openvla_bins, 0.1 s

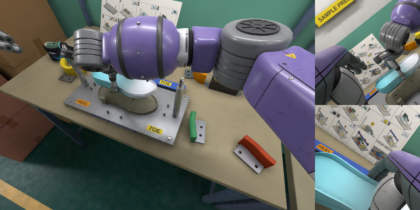R -126 -90 518, -9 54 84, 37 -76 53, 71, tips 15 2 125, 21 86 125, 4 90 125, -13 92 121. L -309 -64 268, 19 32 93, -54 82 -17, 96, tips 15 12 123, 21 -106 124, 4 -106 125, -13 -107 122. Base. Head 0 54. Camera 494, 0 -58 -81

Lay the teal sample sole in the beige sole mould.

127 132 134 128 128 128 150 128 128 128 128 128 128 128 128 128 128 128 128 128 128 128 128 128 128 255 128 128 128 128 128 128 128 128 128 128 128 128 128 128 128 128 128
